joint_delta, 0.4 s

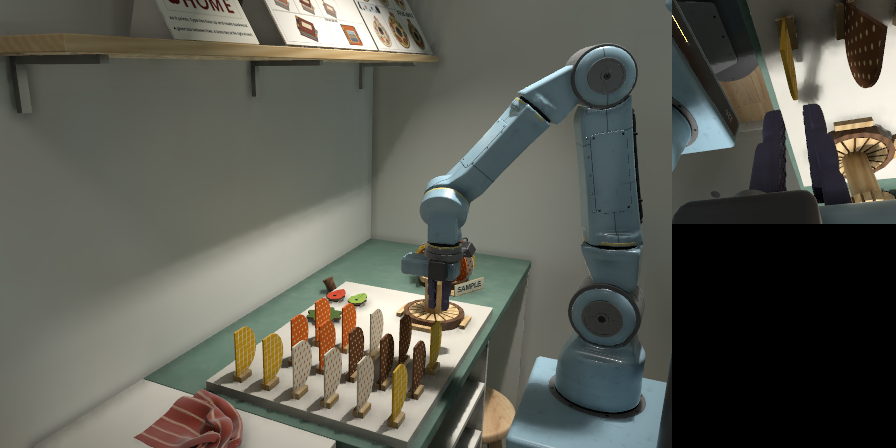R joints 4 3 22 137 -13 47 -84, 339 88 152, -1 0 -100, 100 0 -1, 13. Torso joints 453. Base. Camera 47 1084 581, 45 -86 -26, -89 -46 0

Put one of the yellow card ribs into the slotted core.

R497513500510498472519500 B500500500
